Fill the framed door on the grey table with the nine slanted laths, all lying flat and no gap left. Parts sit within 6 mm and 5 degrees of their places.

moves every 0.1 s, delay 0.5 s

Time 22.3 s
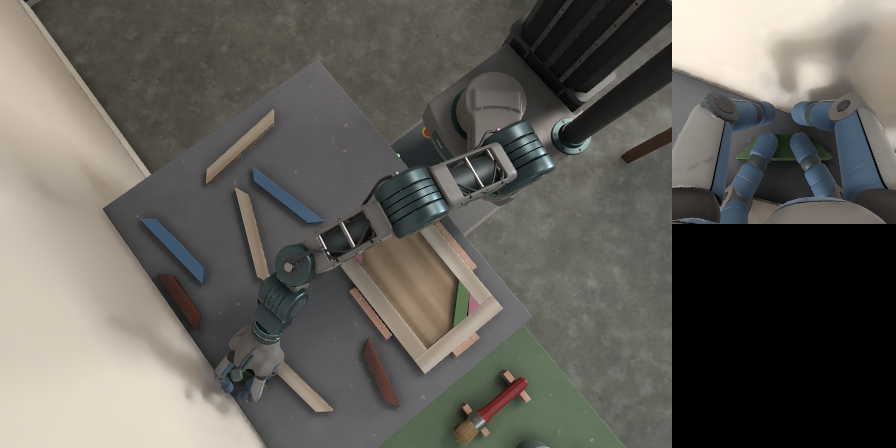C579 R450747213460561432461556573027t500476658i524500658m500522657r478500657e530680294

R493502522500521500500
R495502521500521500500m500504502r496500502
R496502520501521500500
R497502518501521500500
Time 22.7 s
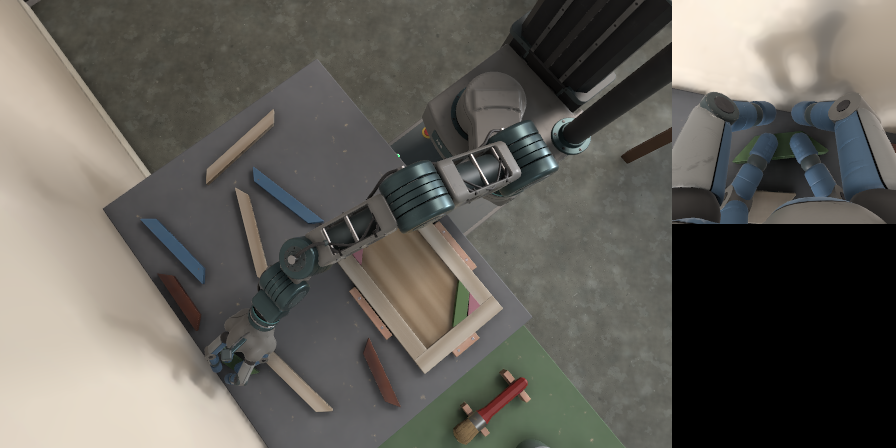C579 R444747222449561440475556579027t500476658i524500658m500522657r477500657e533678296

R499503517501521500500r497500501
R500503517501520500500m500504501
R500503516501519500500
R501503514501518500500
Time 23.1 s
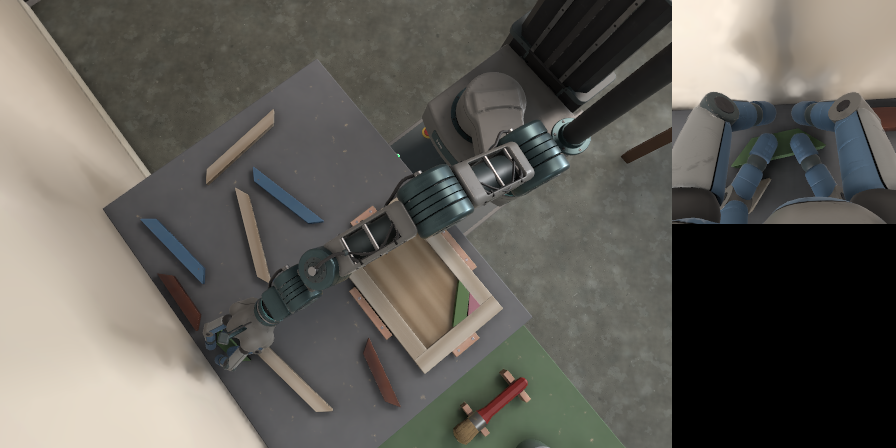C579 R441747232434561457499557582028t500476658i524500658m500523657r477500657e540677293

R501503512501516499500
R501503509500512499500
R501503507500509500500
R501503505501506500500
